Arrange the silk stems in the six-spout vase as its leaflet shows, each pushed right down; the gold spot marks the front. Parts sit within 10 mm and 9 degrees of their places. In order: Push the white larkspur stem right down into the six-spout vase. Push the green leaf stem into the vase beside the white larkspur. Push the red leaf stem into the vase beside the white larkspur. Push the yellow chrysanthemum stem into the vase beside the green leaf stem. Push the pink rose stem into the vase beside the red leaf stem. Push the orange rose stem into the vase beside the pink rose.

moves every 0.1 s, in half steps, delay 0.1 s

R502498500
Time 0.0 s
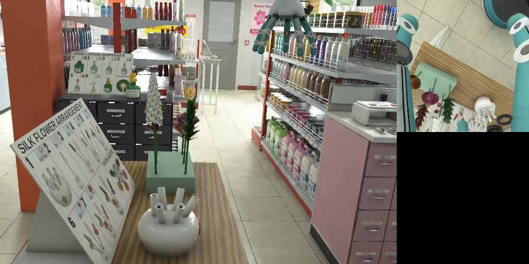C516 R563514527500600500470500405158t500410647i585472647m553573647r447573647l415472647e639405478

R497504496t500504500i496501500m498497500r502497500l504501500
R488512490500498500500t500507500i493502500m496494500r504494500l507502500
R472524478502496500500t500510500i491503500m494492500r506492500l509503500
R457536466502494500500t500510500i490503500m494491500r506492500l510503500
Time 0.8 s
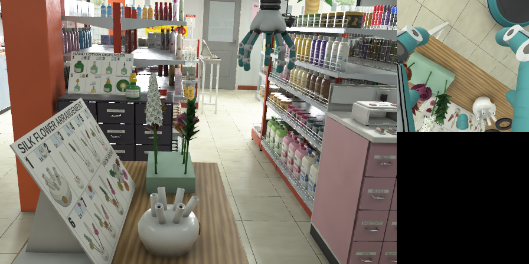C516 R545527514501600503477503403126t500427647i567478647m541556647r459556647l433478647e625411478

R424510438504490501500t500507500i490503500m493491500r507491500l510503500
R422498439502490502500t500508500i489503500m493491500r507491500l511503500
R422486439502490502500t500508500i489503500m493491500r507491500l511503500
R424476440502492502500t500508500i489503500m493491500r507491500l511503500
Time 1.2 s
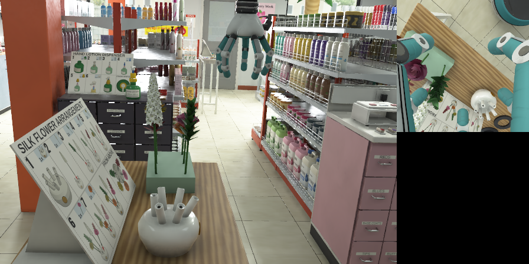C516 R527527500501600506485506401103t500436647i555482647m533546647r467546647l445482647e614417474

R436468447502492502500t500509500i489504500m493491500r507491500l511504500
R447468457502494502500t500509500i489504500m493490500r507490500l511504500
R461472469500494502500t500509500i489504500m493490500r507490500l511504500
R475480479t500509500i488504500m493490500r507490500l512504500
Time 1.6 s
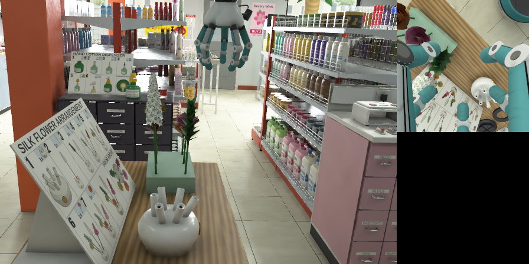C516 R514521490500600508490508401078t500446647i542486647m525535647r475535647l458486647e608421470

R488486490500498502500t500510500i494502500m497495500r503495500l506502500
Rt500511500i494502500m497495500r503495500l506502500
Rt500512500
Rt500506499i498501499m498498499r502498499l502501499
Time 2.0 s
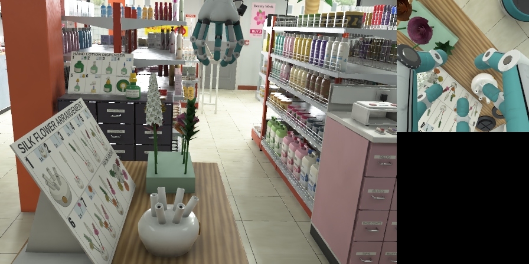C516 R512520488499600508491508401058t500459647i534489647m521528647r479529647l466489647e608421469

Rt500509497i486504495m492489495r509489495l514504495
Rt500502500i499500500m499500500r501500500l501500500
Rt500502499i497501499m498498499r502498499l503501499
R505498503t500508498i491503497m495493497r505493497l509503497
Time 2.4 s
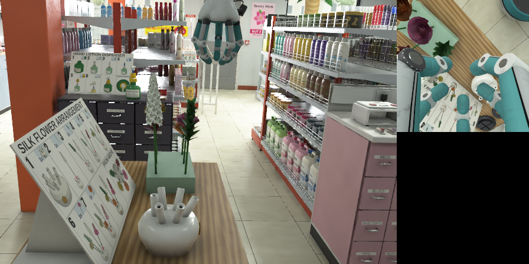C516 R512520488499600508491508401048t500465646i529491646m517524646r483525646l471491646e608421469

Rt500501501i504499501m503503501r497503501l496499501
R505496503
Rm505507503
R504498501r498503501
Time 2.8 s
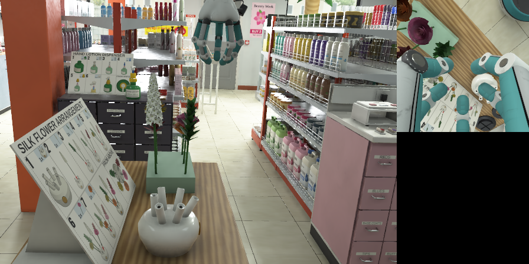C516 R512519488499600508491508401050t500466647i531490646m519526646r481526646l469490646e608421469

B501500500
B506501500
B514502500
B524504500
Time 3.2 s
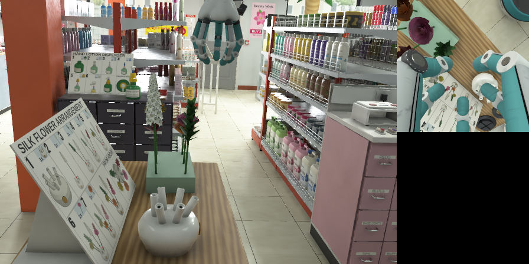C516 R510519489499600508491508401052t500466647i532490646m520527647r480527646l468490646e605421470

B532505500
B538506500
B541506500
B541506500
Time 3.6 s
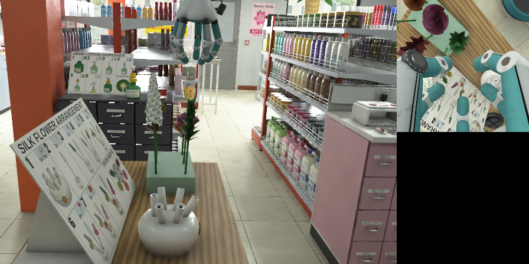C516 R494520491499600508491508401052t500466647i532490646m520527647r480527646l468490646e589421472

B540506501
B536506501
B530505500
B522503500
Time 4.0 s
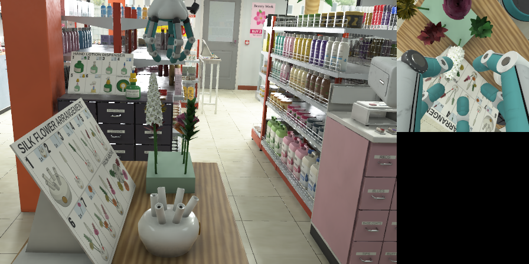C516 R478520493500600508491508401052t500466647i532490646m520527647r480527646l468490646e574421474

B513502500
hold
hold
hold
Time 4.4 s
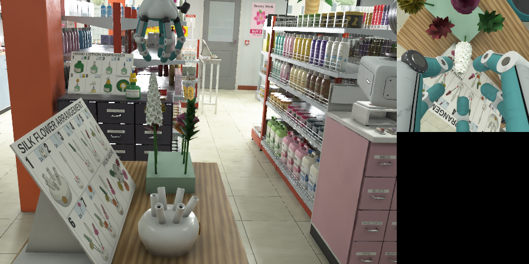C516 R475519494499600508491508401052t500466647i532490646m520527647r480527646l468490646e571420475

hold
hold
R500508502
R501516504
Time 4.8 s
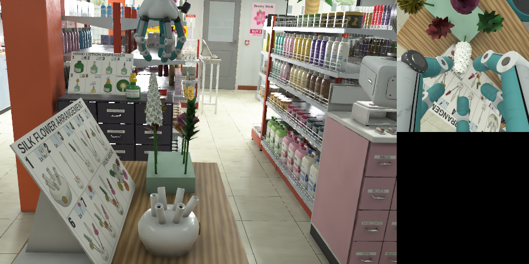C516 R475520494499600508491508401052t500466647i532490646m520527647r480527646l468490646e570421475

R499520504
R495520507
R493520507500500500500
R493522505498500498500
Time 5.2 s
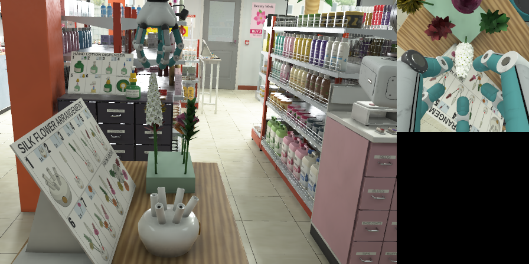C516 R473525495500600508491508401052t500466647i532490646m520527647r480527646l468490646e567424476

R495524505
R499528504
R503542504
R507556503
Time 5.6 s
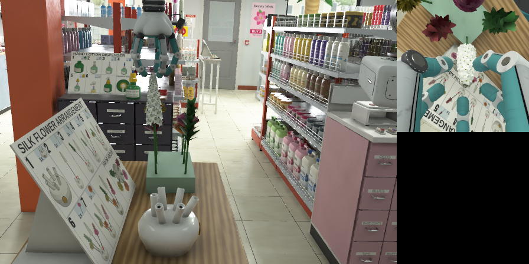C516 R472532495501600507491507401052t500466647i532490646m520527647r480527646l468490646e564427477

R505564503
R505562503t500503500i499500500m499498500r501499500l501500500
R505548503t500506500i496501500m497496500r503496500l505501500
R505530503
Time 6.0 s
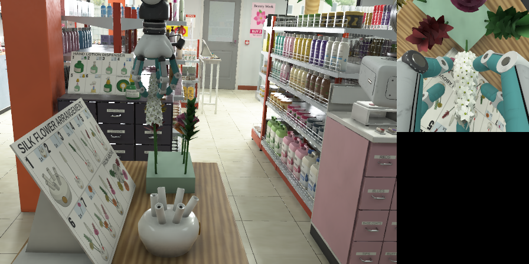C516 R472546496501600507491507401048t500469647i532490646m519526647r481526646l469490647e560432477

R505512503t500506500i495501500m497496500r503496500l505502500
R504502501t500506500i495502500m497496500r503496500l505502500
Rt500506500m497496500r503496500l505502500
Rt500506500i495502500m497495500r503496500l505502500
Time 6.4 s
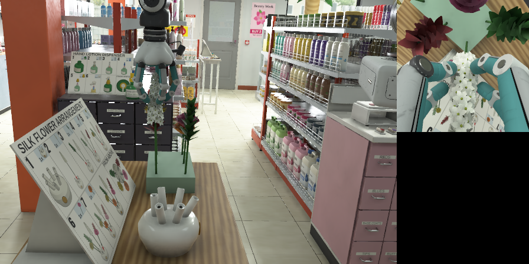C516 R472548496500600507491507401036t500476647i526492647m516522647r484522647l475492647e559433478

Rt500501500i495502500m499499500r500499500l505502500
Rt500500499i495502500l505502500
Rt500504498i498501499m497497498r502497499l502500499
Rt500509496i492502496m493490495r507491496l508502496
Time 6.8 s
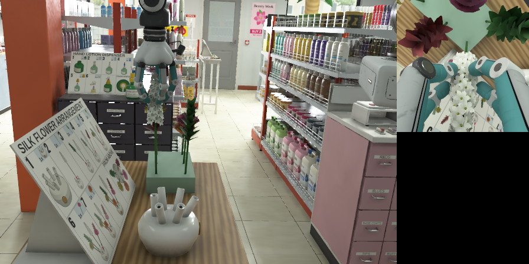C516 R472548496500600507491507401036t500476647i524493647m515522648r484522647l477493647e559433478

Rt500514494i486504492m490485491r511486492l514504492
Rt500515493i482506490m488482489r513483489l518506490
R504496501r512484490
R502484502m488483490l517505491
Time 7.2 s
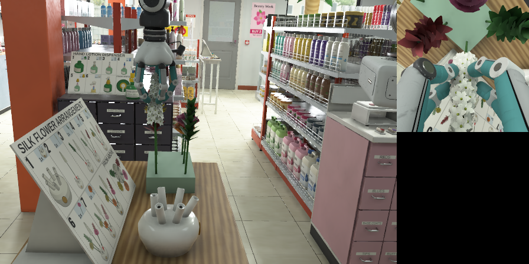C516 R473548496500600507491507401032t500478647i523492646m515520647r485520647l478494646e559433478

R502468502
R502446500
R502432498
R501424494
